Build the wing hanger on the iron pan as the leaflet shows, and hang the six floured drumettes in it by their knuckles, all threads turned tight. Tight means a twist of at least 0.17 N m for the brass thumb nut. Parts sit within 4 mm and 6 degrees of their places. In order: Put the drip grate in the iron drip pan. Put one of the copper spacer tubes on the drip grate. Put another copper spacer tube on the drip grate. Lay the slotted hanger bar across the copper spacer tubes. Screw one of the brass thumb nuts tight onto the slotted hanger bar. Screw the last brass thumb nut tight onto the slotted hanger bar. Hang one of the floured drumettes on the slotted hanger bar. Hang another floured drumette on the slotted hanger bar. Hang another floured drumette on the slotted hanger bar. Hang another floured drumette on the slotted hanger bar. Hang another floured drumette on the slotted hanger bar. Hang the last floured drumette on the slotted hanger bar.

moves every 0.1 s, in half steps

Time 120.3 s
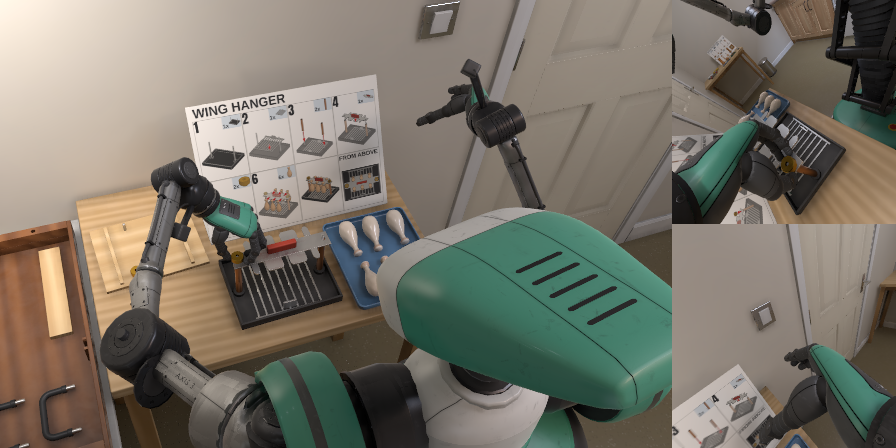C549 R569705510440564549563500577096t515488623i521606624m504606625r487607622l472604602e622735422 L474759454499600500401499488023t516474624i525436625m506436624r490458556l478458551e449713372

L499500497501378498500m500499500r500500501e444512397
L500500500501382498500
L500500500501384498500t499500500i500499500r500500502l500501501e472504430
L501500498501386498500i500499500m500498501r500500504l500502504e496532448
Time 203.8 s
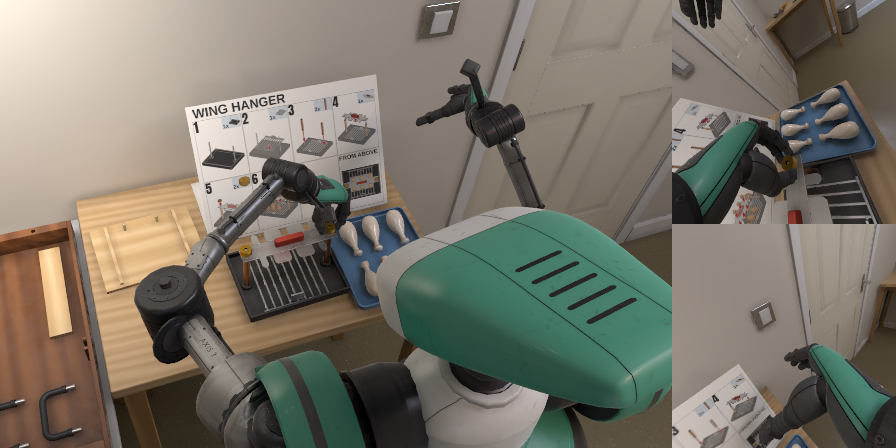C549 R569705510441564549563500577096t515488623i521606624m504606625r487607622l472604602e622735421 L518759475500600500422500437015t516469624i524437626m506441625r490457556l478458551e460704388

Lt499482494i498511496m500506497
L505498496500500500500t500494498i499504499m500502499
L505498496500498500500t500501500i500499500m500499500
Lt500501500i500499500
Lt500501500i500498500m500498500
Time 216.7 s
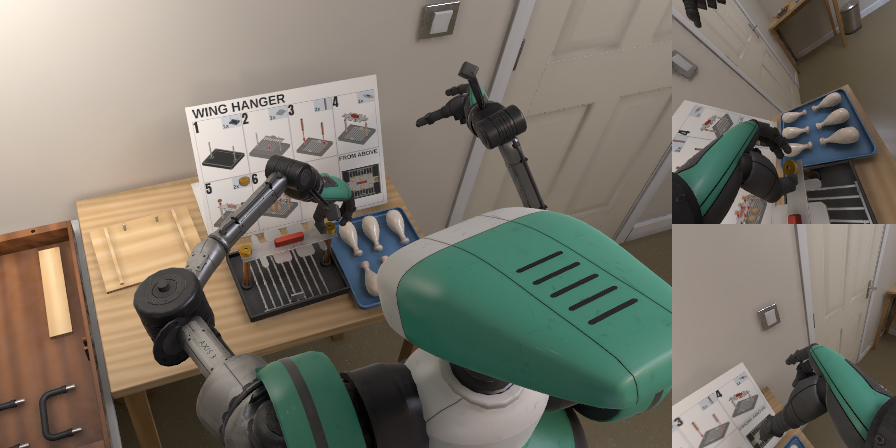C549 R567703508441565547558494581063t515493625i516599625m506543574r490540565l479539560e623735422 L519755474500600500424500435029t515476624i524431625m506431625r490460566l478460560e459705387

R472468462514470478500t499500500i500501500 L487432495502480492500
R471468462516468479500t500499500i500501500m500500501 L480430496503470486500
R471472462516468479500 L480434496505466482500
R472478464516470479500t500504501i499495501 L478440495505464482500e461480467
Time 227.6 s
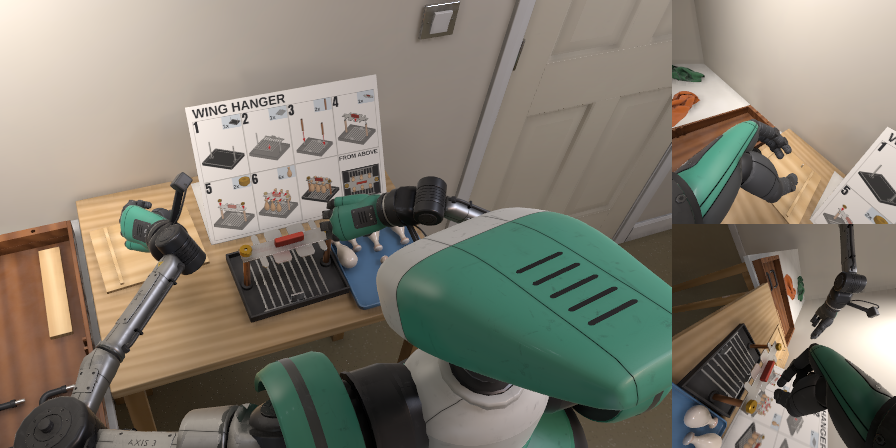C549 R523740460477577559407500464000t515537624i516557626m506543574r490541565l479539559e634724426 L438738460513564575599499484029t515476624i524431625m506431625r490460566l478460560e433708339

R571566545488494496500t500496500i499504500r500499501l500500501
R570566542489494494500t500493500i499508500r500499501
R570566542489496494500t500498500i499503500
R570568542491496495500t500494500i499507500
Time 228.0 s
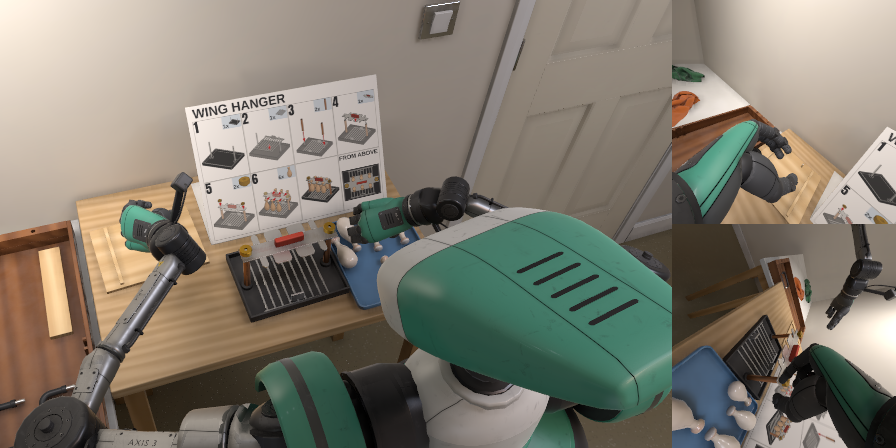C549 R537754469478582552408500461008t514531624i515563625m506544574r490540566l478539559e644721421 L438738460513564575599499484029t515476624i524431625m506431625r490460566l478460560e433708339

R569568544490496497500t500498500i499503500
R564570541490496497500t501495500i500506500
R554572534491496495500
R536564522i500503500
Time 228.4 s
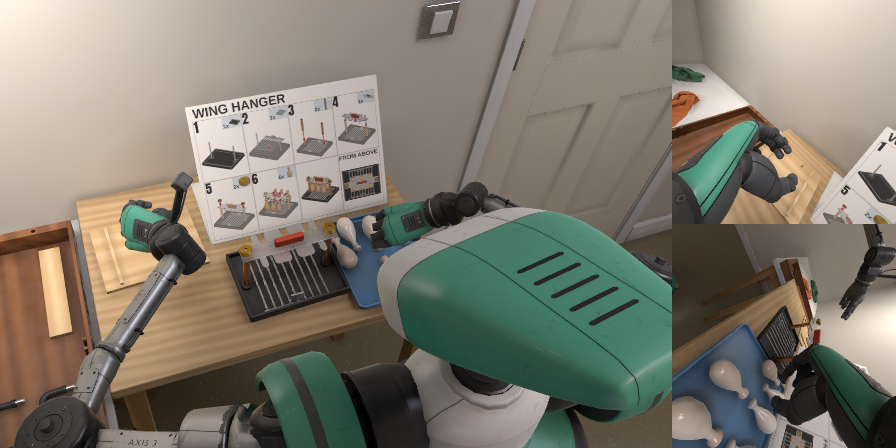C549 R550768477478586546409500458014t515526624i515568625m506544574r490540566l479539559e648721418 L438738460513565575599499484029t515476624i524431625m506431625r490460566l478460560e433708339

R516552509
R504530502
R501512498
hold
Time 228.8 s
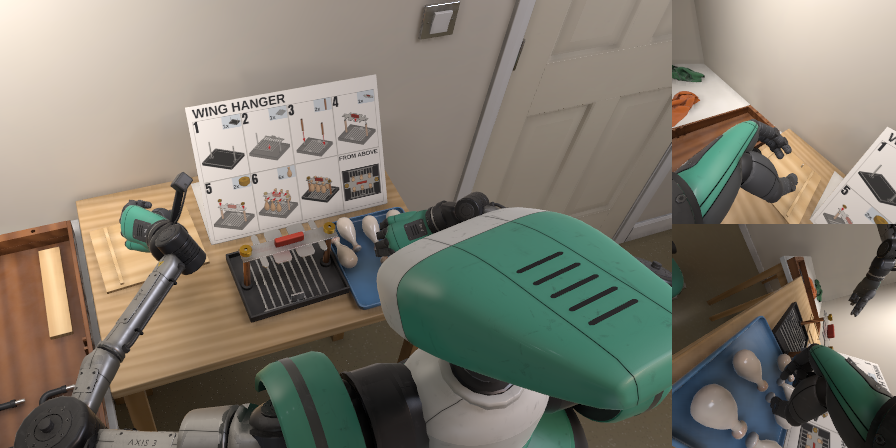C549 R552775478479586546409500458016t515526624i515569625m506544574r490540566l479539559e648723417 L438738460513565575599499484029t515476624i524431625m506431625r490460566l478460560e433708339

hold
hold
R499514502
R499528502
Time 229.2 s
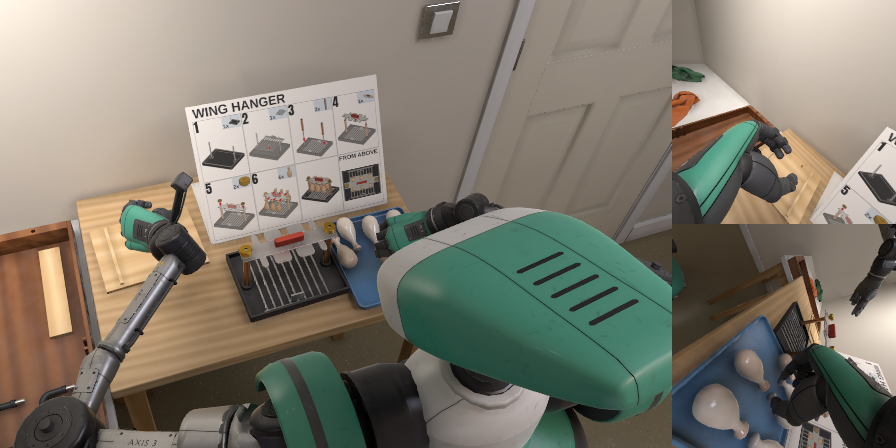C549 R552777478479586546409500458016t515525624i515569625m506544574r490540566l479539559e647723417 L438738460513564575599499484029t515476624i524431625m506431625r490460566l478460560e433708339

R500540500
R500538500
R501530498
R501520498
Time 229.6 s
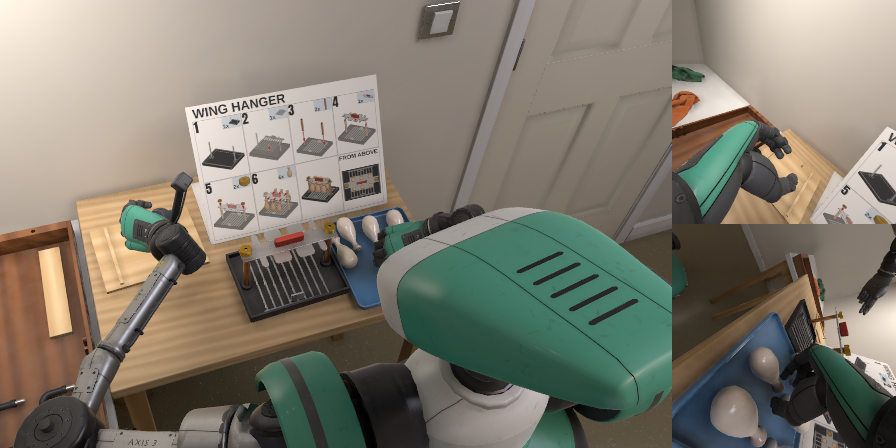C549 R552784478479586546409500458016t515525624i515569625m506544574r490540566l479539559e646726416 L438738461513565575599499484029t515476624i524431625m506431625r490460566l478460560e433708339

R500510500
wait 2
Rt500501500i500499500
Rt500503500i500497500
hold
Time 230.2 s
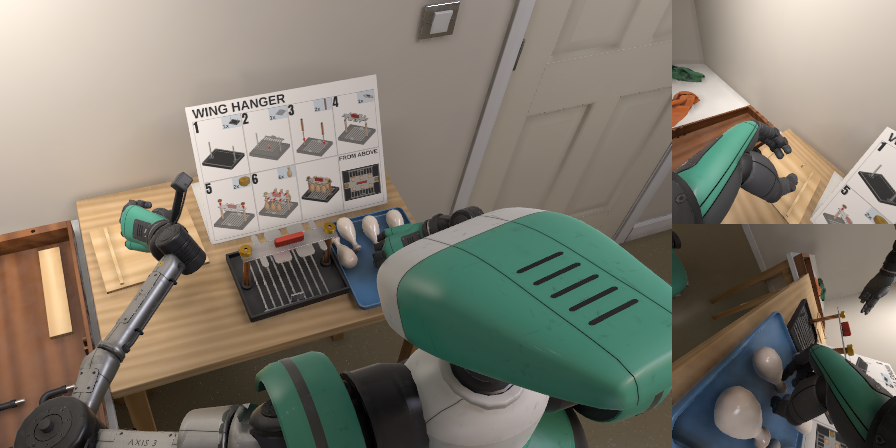C549 R552785478479586546409500458013t515527624i515567625m506543574r490540566l479539559e645727416 L438738460513564575599499484029t515476624i524431625m506431625r490460566l478460560e433708339

Rt500503500i500497500
Rt500503500i500496500
hold
Rt500502500i500496500
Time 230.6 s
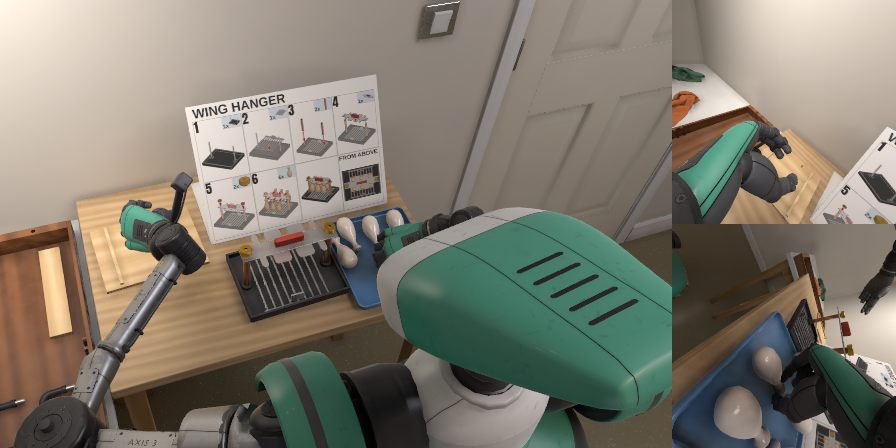C549 R552785478479586546409500458008t516530624i516564626m506543574r490540566l479539559e645727416 L438738460513565575599499484029t515476624i524431625m506431625r490460566l478460560e433708339

Rt499502500i500496500
Rt499503500i500495500
Rt500502500i500497499
Rt501504499i501495498m500500497r500500497l501501498
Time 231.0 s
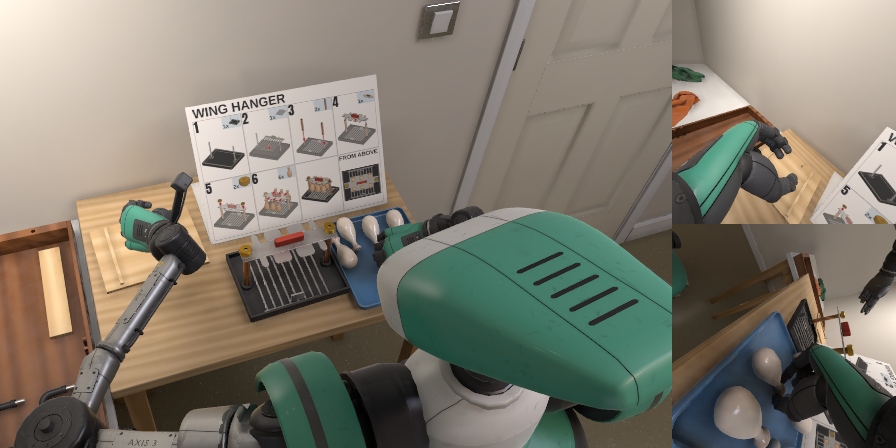C549 R552785478479586546409500458007t515530624i515562626m506543574r490540566l479539559e645727416 L438738460513564575599499484029t515476624i524431625m506431625r490460566l478460560e433708339

hold
Rt501507498i501493498m500500497r500500497l501500497
Rm500500497r500500497l500500498
Rm500500497r500500497l500500498
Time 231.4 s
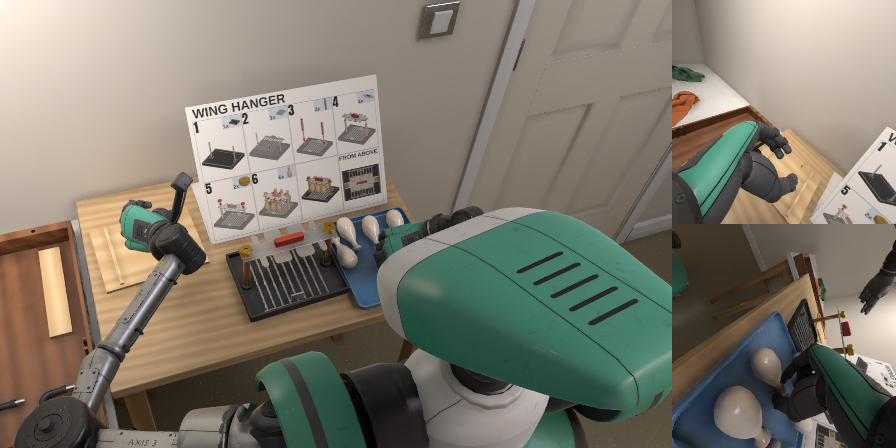C549 R552785478479586546409500458006t516531624i516561625m506544570r490540562l479540556e645727416 L438738460513565575599499484029t515476624i524431625m506431625r490460566l478460560e433708339

Rt500506499m500500497l500500498
hold
Rm500500498r500501499l500501498
hold
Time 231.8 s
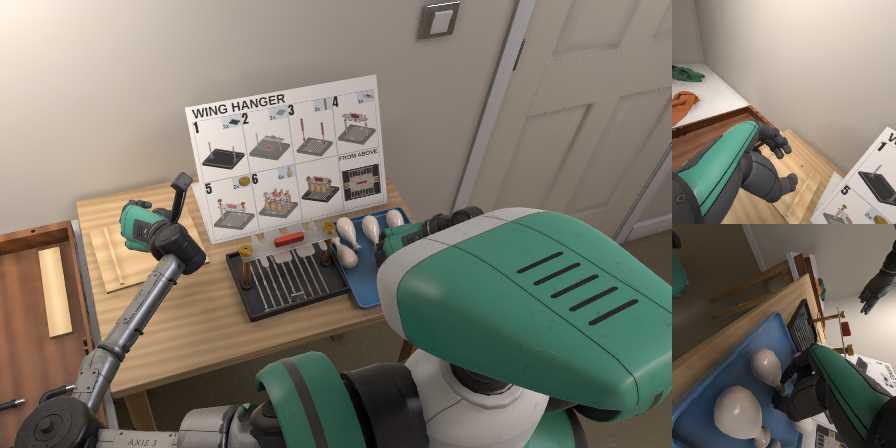C549 R552785478479586546409500458007t515531624i516561625m506544567r490541560l479541554e645727416 L438738460513564575599499484029t515476624i524431625m506431625r490460566l478460560e433708339

hold
R500478500t501505499i501495499r499501499
R500454500
R500436500i500496499m500500501r500501500l500500501
R500430500t500504499r500500501
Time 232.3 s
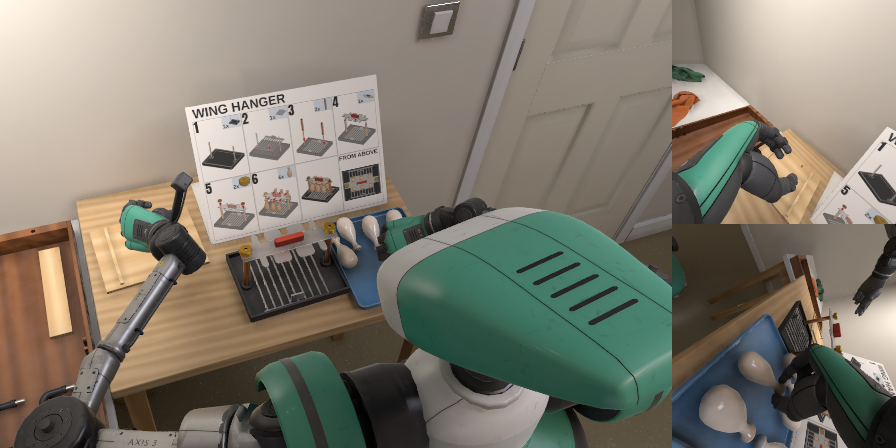C549 R552777478479586546409500458007t516531624i516561626m506544567r490541559l478541554e647724417 L438738461513565575599499484029t515476624i524431625m506431625r490460566l478460560e433708339

R495412497502502501500
R490396493505502503500m500500501r500500501l501499501
R485386490507502504500r500500501
R483384489509502505500i500496499m500500501
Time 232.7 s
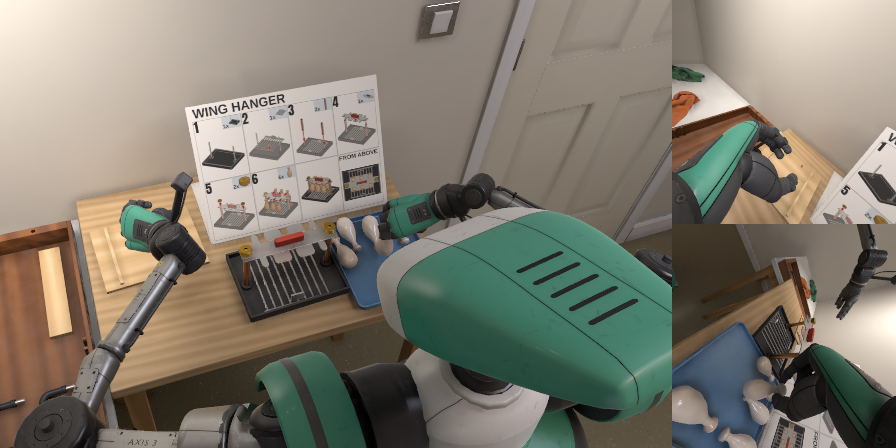C549 R550758477478584549409500459007t515531624i515561626m506544568r490541561l479540555e650718419 L438738461513564575599499484029t515476624i524431625m506431625r490460566l478460560e433708339

R476384485509502505500m500500501r500500501l500500501
R465390477509502505500e493474521
R443410462512502504500
R425434450512502504500
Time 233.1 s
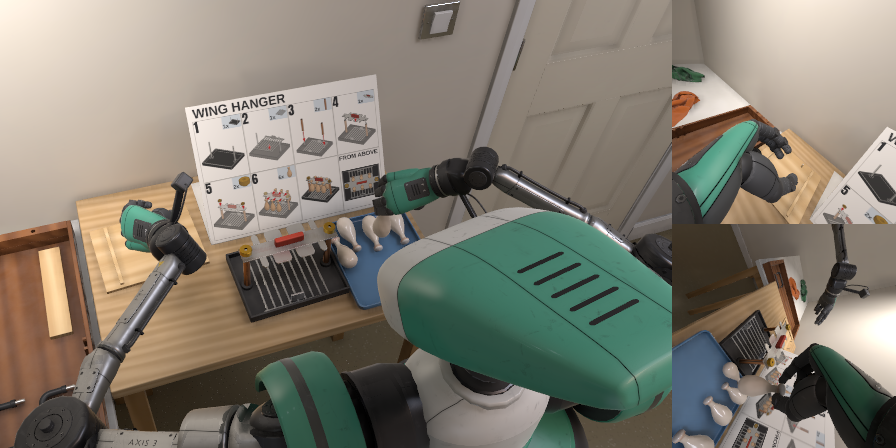C549 R544736472477580555408500460007t515531624i515561626m506544569r490541562l478540556e649714422 L438738461513564575599499484029t515476624i524431625m506431625r490460566l478460560e433708339

R407462441511502506500
R400480437509502505500
R397494433509500505500
R399500434510500503500m500500501
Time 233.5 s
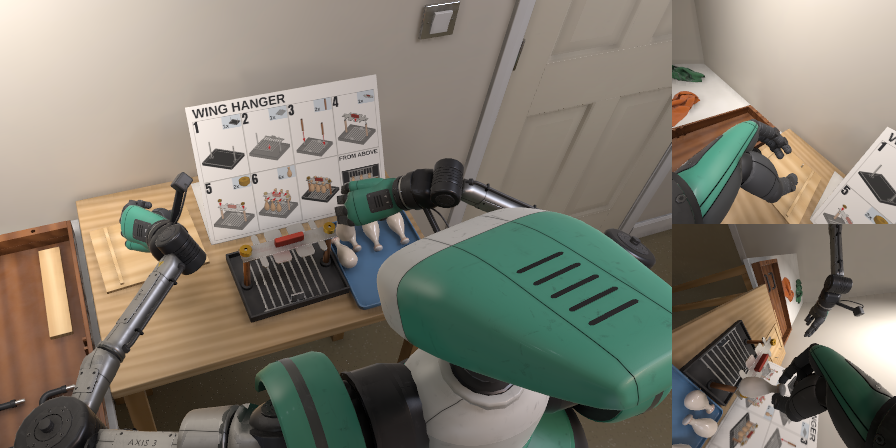C549 R524731461475576561408500462007t515531624i515561626m506544569r490541562l478540556e635719428 L438738460513565575599499484029t515476624i524431625m506431625r490460566l478460560e433708339

R402512433512502504500i500497499
R405524435511502506500
R417552444511502506500
R433578455511502506500
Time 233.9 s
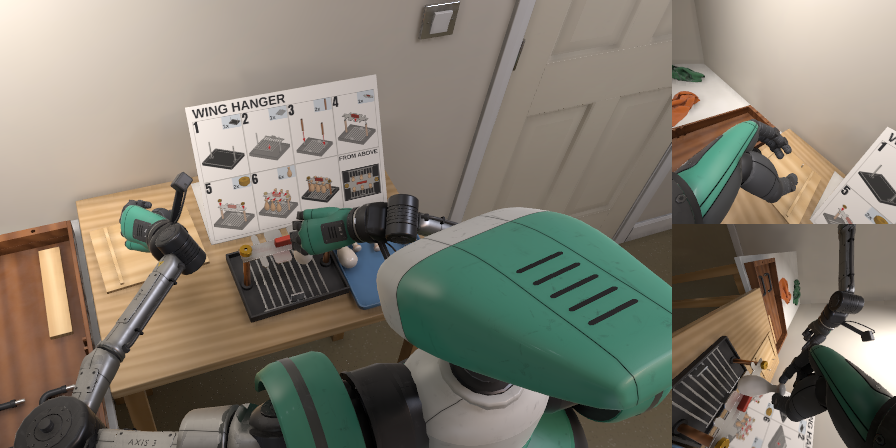C549 R505736449474570566407500463007t515531624i515562626m506544570r490541562l478540556e618727429 L438738460513565575599499484029t515476624i524431625m506431625r490460566l478460560e433708339

R452596472511502506500
R467598489509502505500
R475578512
R481550526
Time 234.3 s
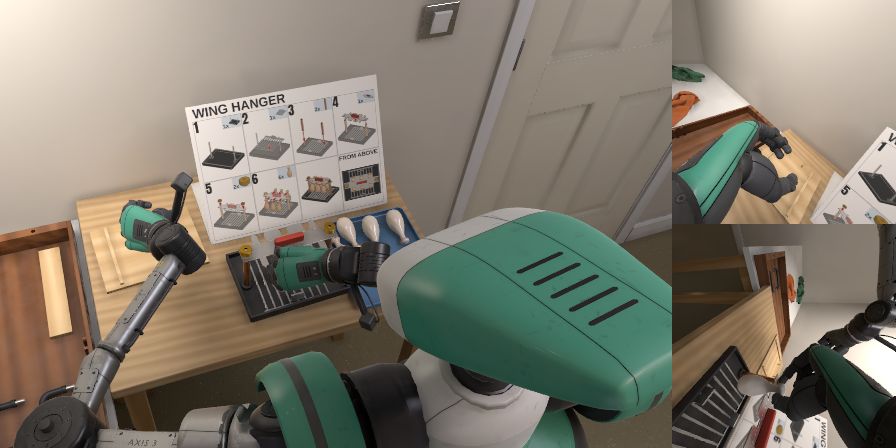C549 R497754446474566570406500465007t515531624i515562626m506544570r490541562l478540556e613736422 L438738460513565575599499484029t515476624i524431625m506431625r490460566l478460560e433708339

R489522524
hold
hold
hold
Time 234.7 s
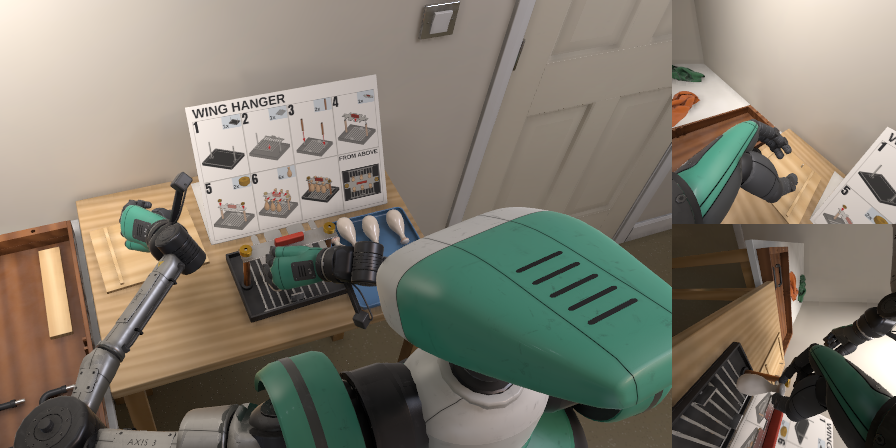C549 R495757449473566570406500465007t515531624i515562626m506544570r490541562l478540556e613736423 L438738461513565575599499484029t515476624i524431625m506431625r490460566l478460560e433708339

R500498500
hold
hold
hold
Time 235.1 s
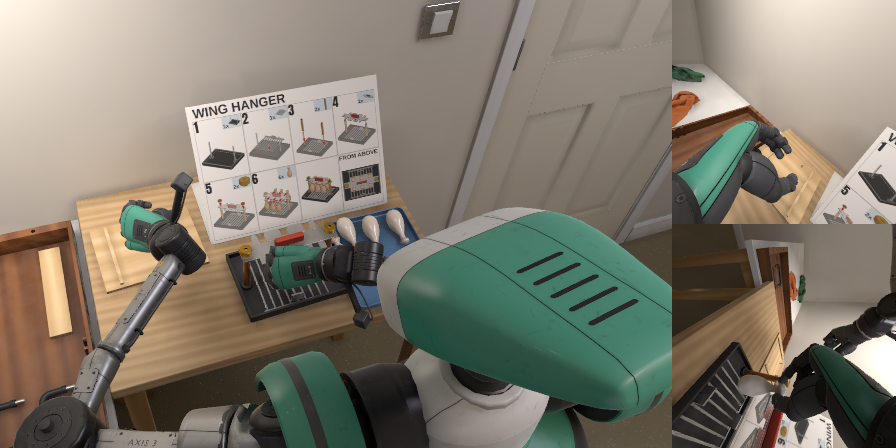C549 R495757449473566570406500465007t515531624i515562626m506544570r490541562l478540556e612736423 L438738460513565575599499484029t515476624i524431625m506431625r490460566l478460560e433708339

R499504511t501505499i501495499
R498508521496500498500m500500499
R493506530491500495500r500500499l501500499
R487500532485500494500t500505499
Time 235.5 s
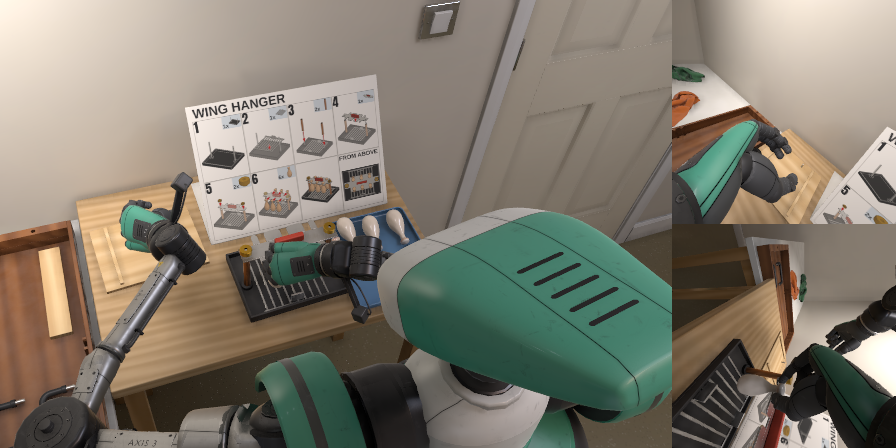C549 R495758452474568569406500465006t516531624i516562626m506544569r490541561l479540556e611735424 L438738460513564575599499484029t515476624i524431625m506431625r490460566l478460560e433708339

R488502527483500493500
R491504520487500495500t499503499i500496499
R496504512t500501500i500498500
Rt500499500i500499500
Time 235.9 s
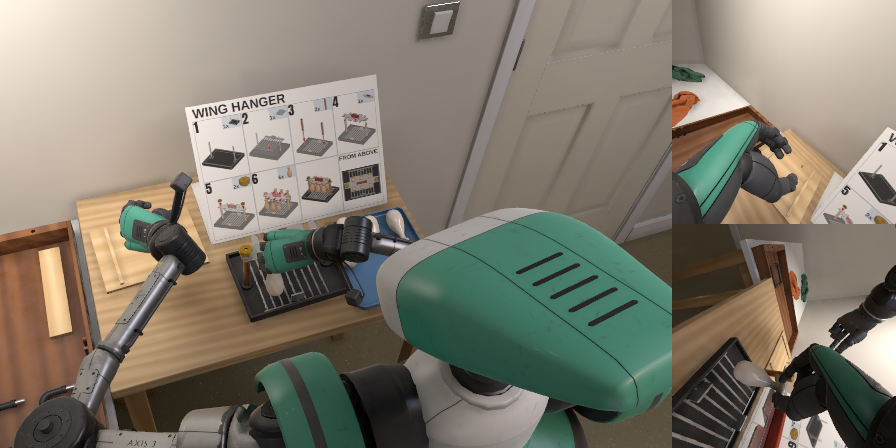C549 R492758456476575562407500465006t515532624i515563626m506544569r490541561l479540555e608732427 L438738460513564575599499484029t515476624i524431625m506431625r490460566l478460560e433708339

Rt501498500i500500499
Rt501497500i500501499
Rt501496500i500502499
Rt501493501i500505500m500500501r500500501l500500501
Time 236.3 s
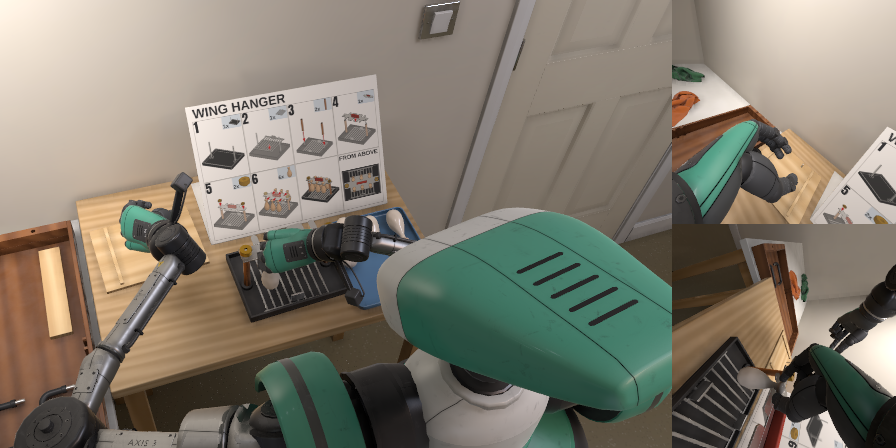C549 R492758456476575562406500465008t515531624i515565625m506544569r490541561l479540555e608732427 L438738460513564575599499484029t515476624i524431625m506431625r490460566l478460560e433708339

Rt501492501m500500502r500500502l500500502
Rt501493501m500499503r500499503l500499503
Rt501494501m500499503r500499503
Rt501496500m500500502r500500502l500500502
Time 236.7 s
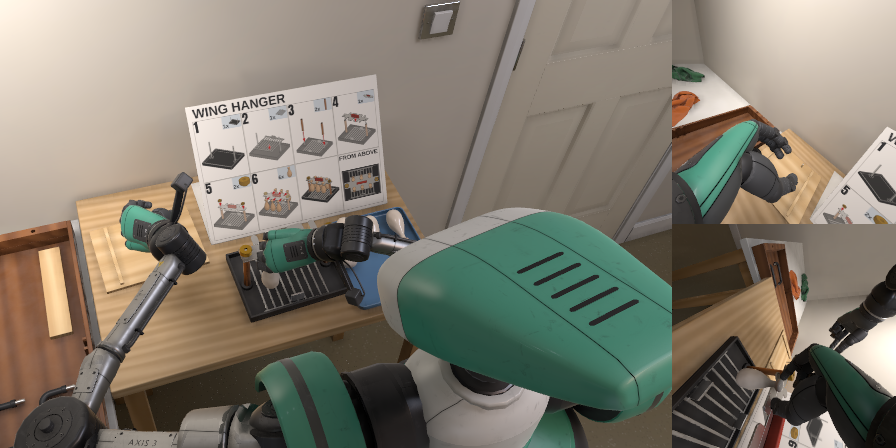C549 R492758456476575562406500465017t514524625i515569626m506543572r490540564l479539558e608732427 L438738460513564575599499484029t515476624i524431625m506431625r490460566l478460560e433708339

Rm500500502r500500502l500500502
Rm500501502
Rt501502500i499500500
Rt501505499i500496499m500501500
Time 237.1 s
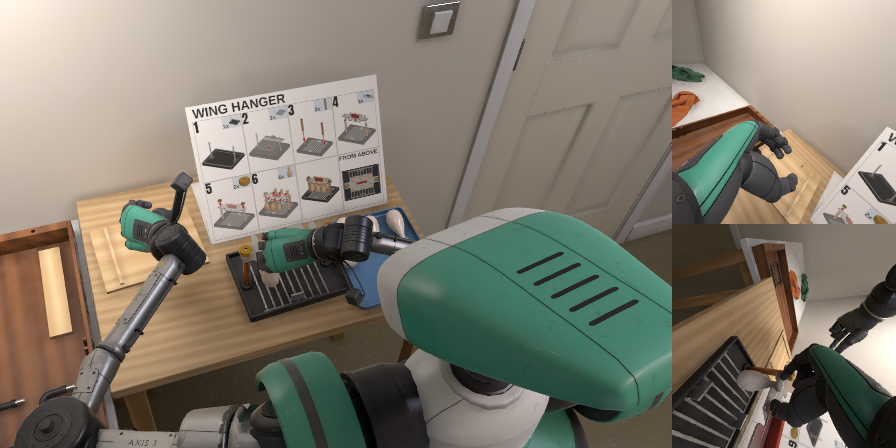C549 R492758456476575562406500465019t514522624i515569626m507543574r490540566l479539560e608732427 L438738460513564575599499484029t515476624i524431625m506431625r490460566l478460560e433708339

Rt501507499i501493499m500500497r500500497l501500497
hold
Rm500500497
Rt501503500i501496499m500500497r500500497l500500498
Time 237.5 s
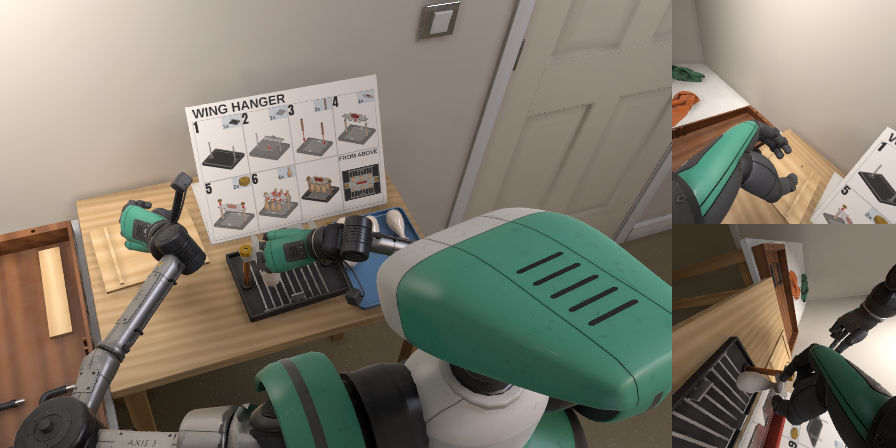C549 R492758456476575562406500465011t515528623i515565625m507543571r490540563l479539557e608732427 L438738460513564575599499484029t515476624i524431625m506431625r490460566l478460560e433708339

Rt500501500i500497499m500500497
Rr499501498l500501498
Rt501499500i500499500l500501500
Rm500500501r500501501
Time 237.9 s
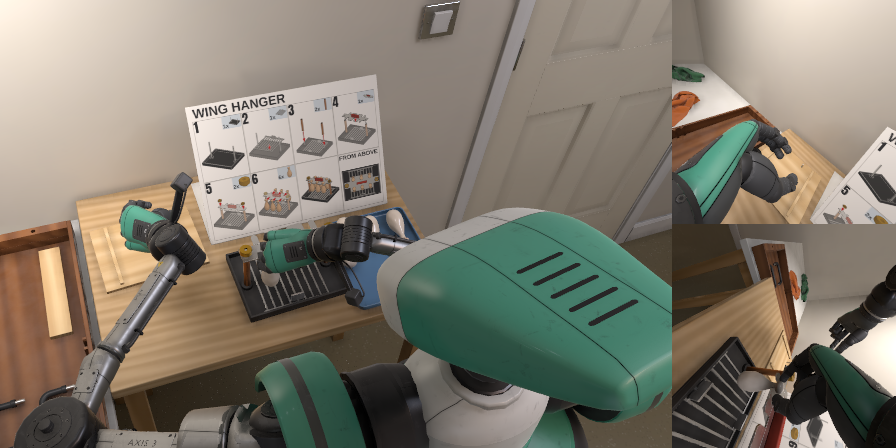C549 R492758456476575562406500465010t514529623i515564625m507543568r490541560l479540555e608732427 L438738460513564575599499484029t515476624i524431625m506431625r490460566l478460560e433708339

Rt501498501m500500502r500500502l500500501
Ri500499500m500500503r500500502l500499502
Rt500498501i499500500r500500502
R501500498m499500502
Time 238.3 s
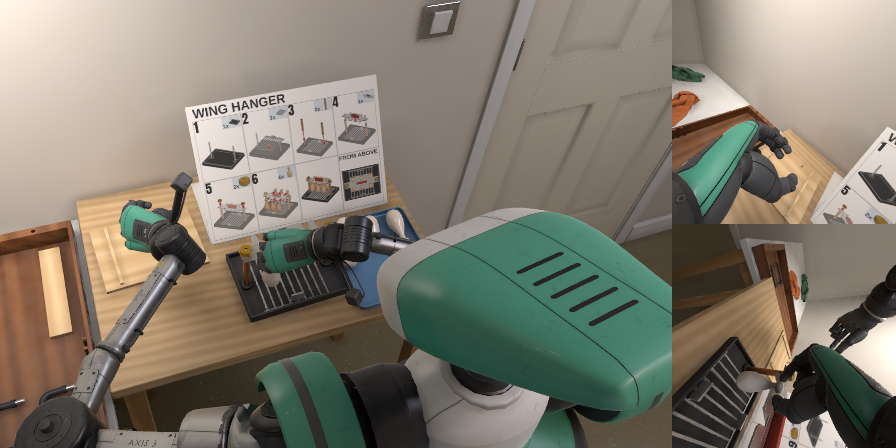C549 R492758456476575562406500465011t514529624i515565625m507543570r490541563l478539557e608732427 L438738460513564575599499484029t515476624i524431625m506431625r490460566l478460560e433708339

R502500496t501500500i501497500
R500498496t501502499i501496499m500500499r500500499l501501499
Rm500501498r500500498
Rt501503500i501495499l500501498
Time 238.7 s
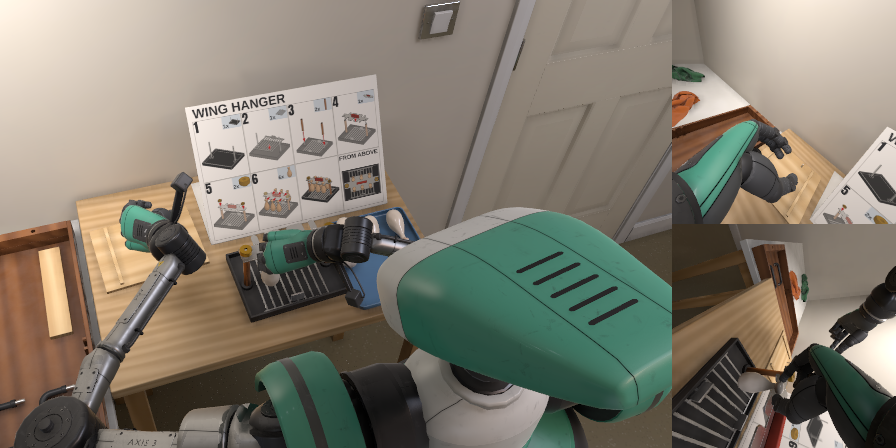C549 R492758455476575562406500465009t515530623i516564625m506543570r490541562l479540556e608732427 L438738460513564575599499484029t515476624i524431625m506431625r490460566l478460560e433708339

Ri500496499m500500498r500500498
Rt500502500m500500499l500500499
Rt500501500m500500499
hold
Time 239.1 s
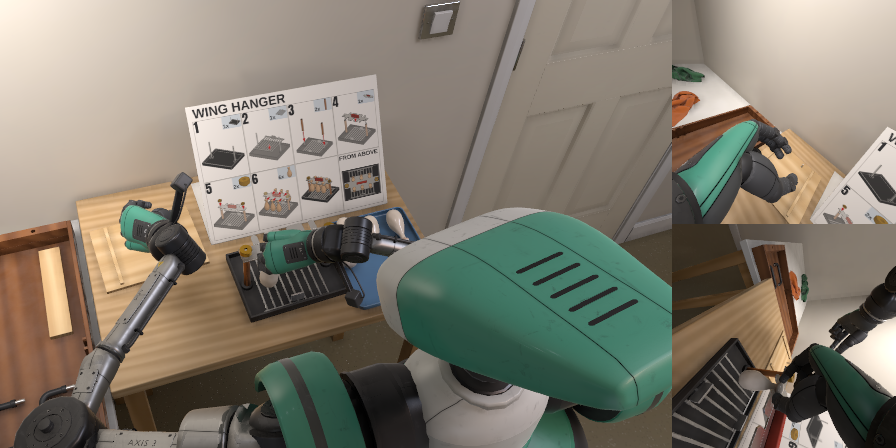C549 R492758455476575562406500465007t515531624i515563625m506544568r490541561l478540555e608732427 L438738460513564575599499484029t515476624i524431625m506431625r490460566l478460560e433708339

hold
R501496503
hold
R500498504
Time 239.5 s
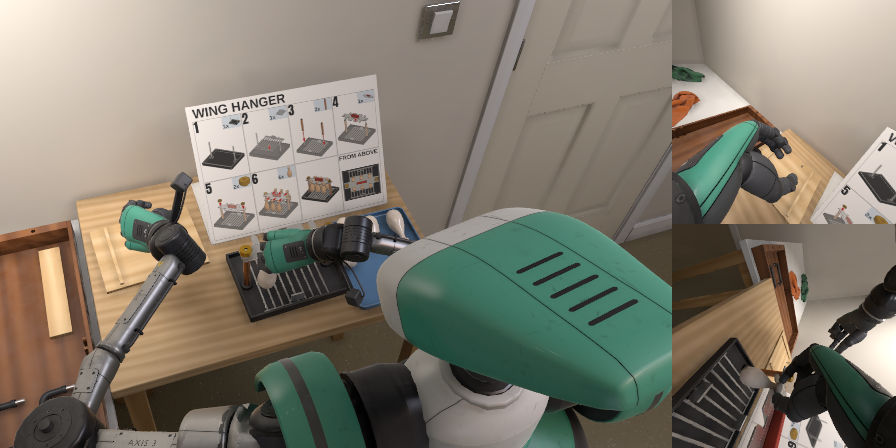C549 R492758456476575562406500465006t515531624i515562624m506544568r490541561l478540555e608732427 L438738460513564575599499484029t515476624i524431625m506431625r490460566l478460560e433708339

R500504504i500498500
R499502502t500499500i500500501m500500502r500500502l501500501
Rt500496501i500503501m500501503l501499503
Rt500495500i500505500m500501504
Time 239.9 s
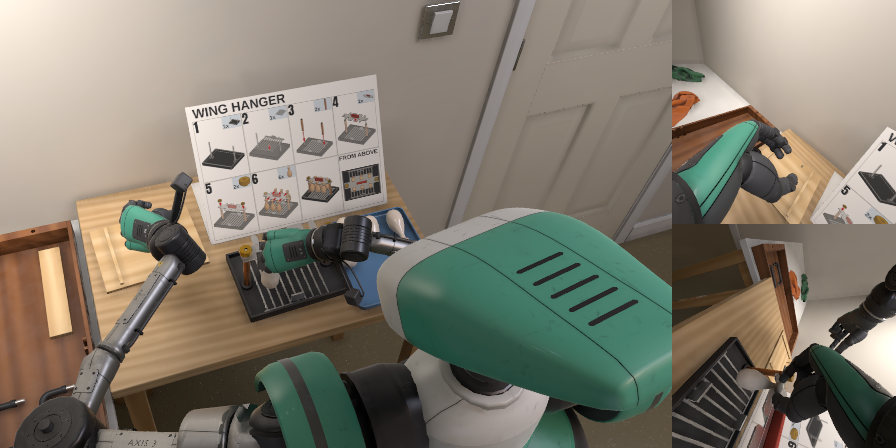C549 R492758456476575562406500465008t515530624i515564626m506544570r490541562l479540556e607732427 L438738460513564575599499484029t515476624i524431625m506431625r490460566l478460560e433708339

Rm500500502r500500502l500499503
Rt500497500m500500502r500500502
Rm500500502r500500502l500500502
Rr500500502
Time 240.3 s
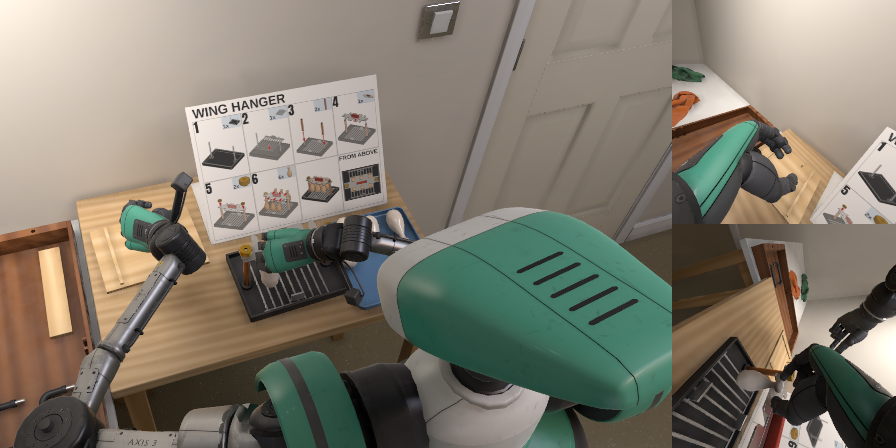C549 R492758456476575562406500465015t515526624i515568625m506544573r490541565l479539559e607732427 L438738461513565575599499484029t515476624i524431625m506431625r490460566l478460560e433708339

Rm500500501
Rm500499501
hold
hold
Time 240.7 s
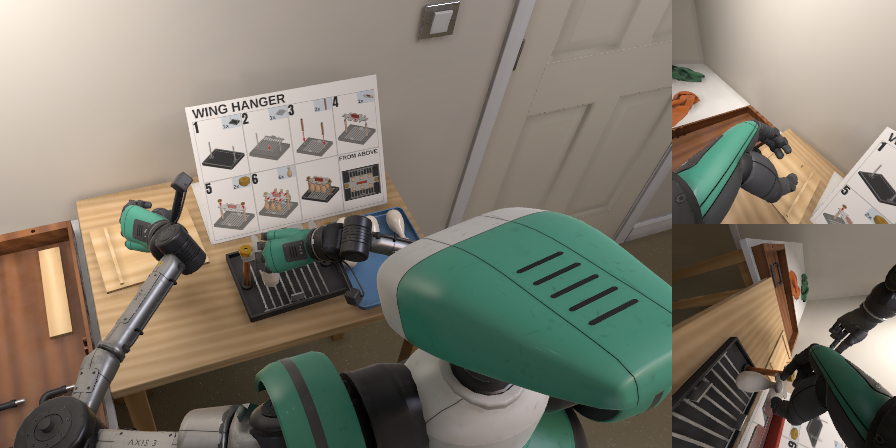C549 R492758456476575562406500465015t515525624i515568625m507543574r490541566l479539560e607732427 L438738460513565575599499484029t515476624i524431625m506431625r490460566l478460560e433708339

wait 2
R502498496
R504498493t500502500i500498500
R504498493t500505500i500496500
hold
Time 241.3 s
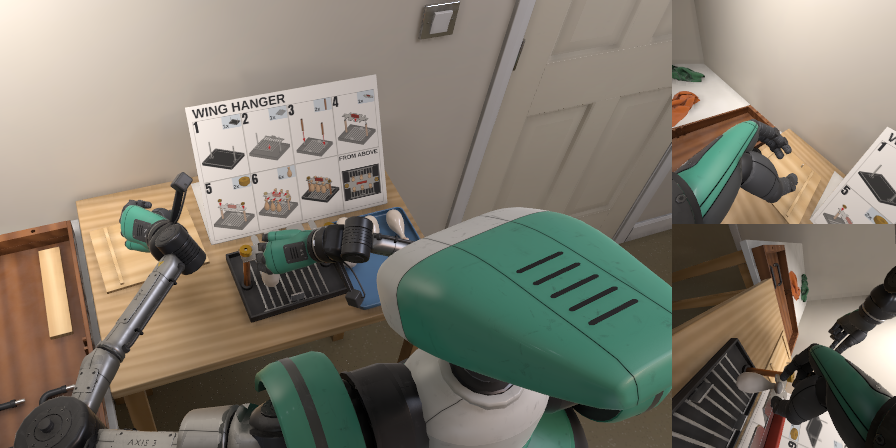C549 R493758455476575562406500465013t515527624i515567625m507543574r490541566l479539560e608732426 L438738460513564575599499484029t515476624i524431625m506431625r490460566l478460560e433708339

R501500498t500504500i500496500
Rt500504500i500496500
Ri500496500
Rt500504500i500501500
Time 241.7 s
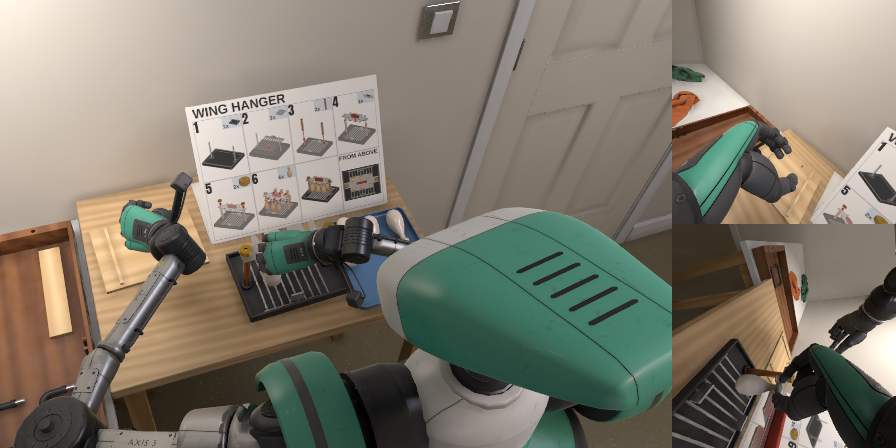C549 R493758455476575562406500465006t515532624i515563626m507543574r490541566l479539560e608732426 L438738460513564575599499484029t515476624i524431625m506431625r490460566l478460560e433708339

Rt500504500
Rt500504500
Rt500504500
Rt500504500
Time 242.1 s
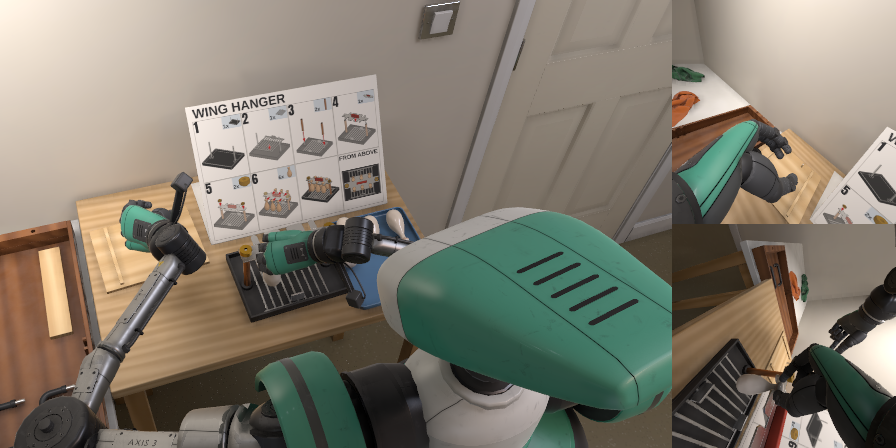C549 R493758455476575562406500465003t515536624i515565625m507543574r490541566l479539560e608732426 L438738460513565575599499484029t515476624i524431625m506431625r490460566l478460560e433708339

Rt500503499i500495499m500500499l500500499
Rt500504498i500493498m500500497r500500497l500500497
hold
Rt501504499i501495499m500500497l501500497
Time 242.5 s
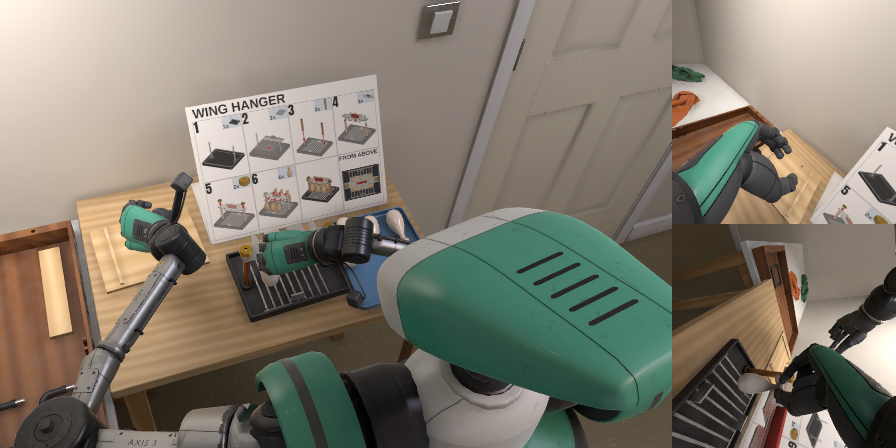C549 R493758455476575562406500465000t515539623i515561625m507543572r490541564l479539557e608732426 L438738460513564575599499484029t515476624i524431625m506431625r490460566l478460560e433708339

Rm500500497r500500497l501501498
Rm500500497l501501498
Rt500502499m500500497r500500497l500501498
R501500503t500502499i500497499m500500497r499501498
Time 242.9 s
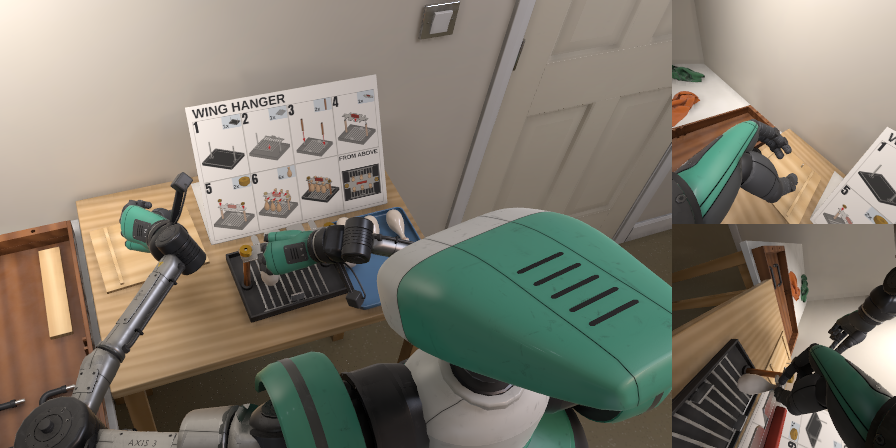C549 R493758455476575562406500465000t515540623i516560625m507544568r490541561l479540555e608732426 L438738460513564575599499484029t515476624i524431625m506431625r490460566l478460560e433708339

R500498504
R499496506l500500499
R497498505
R498502504
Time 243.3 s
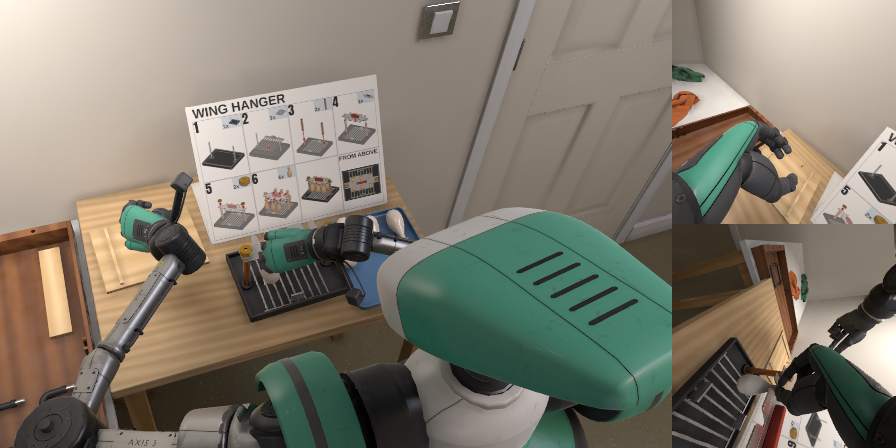C549 R492758456476575562406500465000t515542623i516557624m507544566r490541559l478540554e608732427 L438738460513565575599499484029t515476624i524431625m506431625r490460566l478460560e433708339

Rt500497501i500502501m500500502r500500501l500500501
Rt499489501i499507501m500499503r500499504l500500503
Rt500485502i499510502m499500507r500499505l500499503
Rt500486501i499509501r500500504
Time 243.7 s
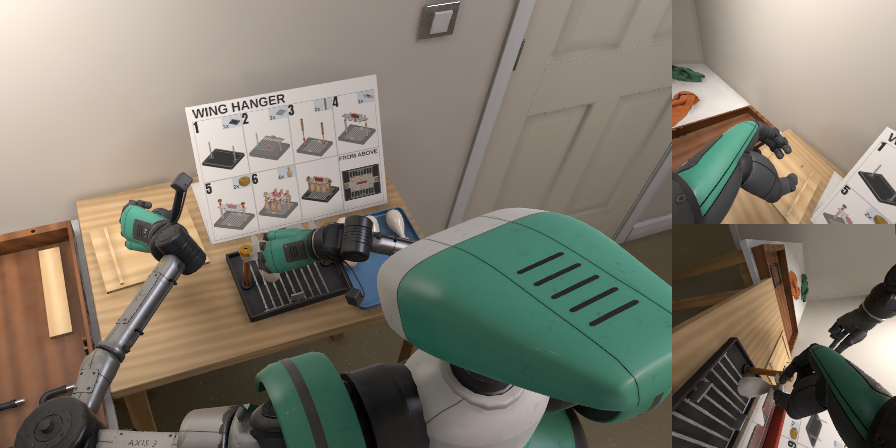C549 R492758456476575562406500465005t515533624i516563625m507543570r490541563l478540556e608732427 L438738460513564575599499484029t515476624i524431625m506431625r490460566l478460560e433708339

Rr500500502l500500502
Rt500497500r500500502l501500502
Rm500500501
hold
Rl500500501
hold
R500498500
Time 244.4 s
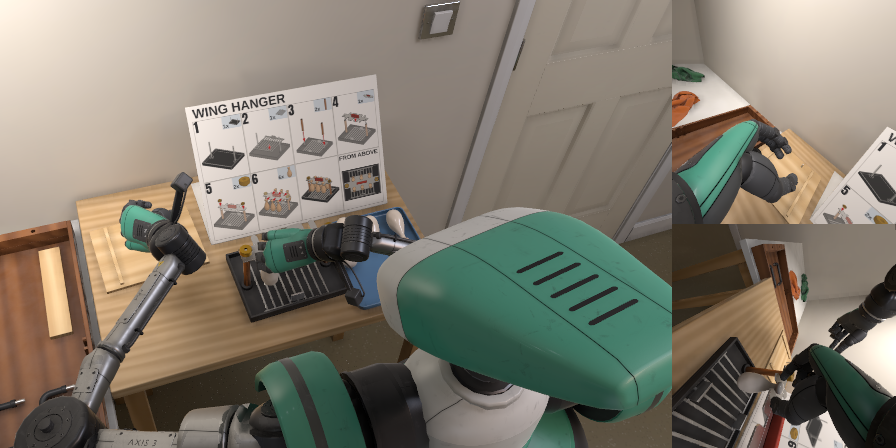C549 R492758456476575562406500465015t515526624i515568625m506543574r490540566l478539559e608732427 L438738461513565575599499484029t515476624i524431625m506431625r490460566l478460560e433708339

hold
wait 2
R502478501
R507458504498500499500
R539456516496500498500
